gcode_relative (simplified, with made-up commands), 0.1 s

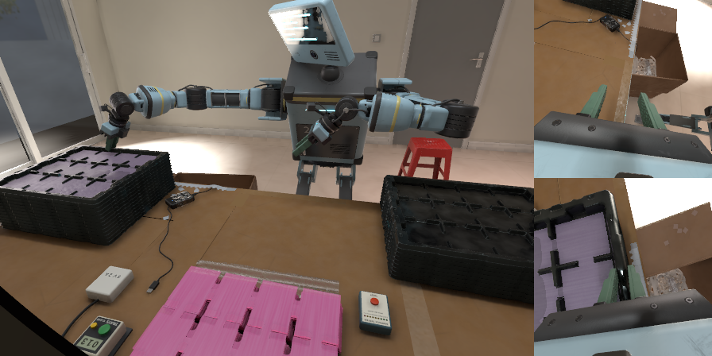R 404 -863 166, 0 -52 -85, -100 0 0, 19. L 396 -79 207, 1 -72 -69, -100 -1 0, 55. Camera 1316 62 560, -86 -24 -45, -25 97 -3

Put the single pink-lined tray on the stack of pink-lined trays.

T1 G91 G1 X-0.1 Y-0.2 Z-0.4 A0.6 B-0.2 C0.4 S49.6
